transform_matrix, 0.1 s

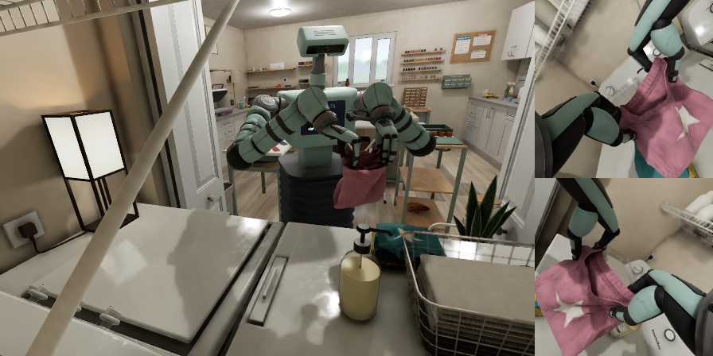R 527 -81 252, 15 13 -98, 87 45 20, 1, tips 15 26 105, 18 40 105, 4 38 105. L 509 21 251, 19 -6 -98, -98 10 -19, 1, tips 12 -27 105, 18 -41 105, 5 -41 105. Base. Camera 1128 -373 470, -93 11 -35, 14 99 -6
right matrix: -0.469 0.870 0.154 0.527 0.882 0.454 0.126 -0.081 0.039 0.195 -0.980 0.252; gripper: 0.001; thumb: 0.015 0.026 0.105; index: 0.018 0.040 0.105; middle: 0.004 0.038 0.105
left matrix: -0.105 -0.977 0.186 0.509 -0.994 0.096 -0.055 0.021 0.036 -0.190 -0.981 0.251; gripper: 0.001; thumb: 0.012 -0.027 0.105; index: 0.018 -0.041 0.105; middle: 0.005 -0.041 0.105
base: 0.000 0.000 0.000

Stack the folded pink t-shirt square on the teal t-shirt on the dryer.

right matrix: -0.430 0.889 0.159 0.523 0.902 0.415 0.119 -0.072 0.040 0.194 -0.980 0.252; gripper: 0.000; thumb: 0.016 0.053 0.094; index: 0.015 0.023 0.096; middle: 0.004 0.030 0.100
left matrix: -0.148 -0.972 0.182 0.510 -0.988 0.137 -0.071 0.031 0.045 -0.190 -0.981 0.251; gripper: 0.000; thumb: 0.016 -0.055 0.094; index: 0.016 -0.023 0.096; middle: 0.004 -0.033 0.101
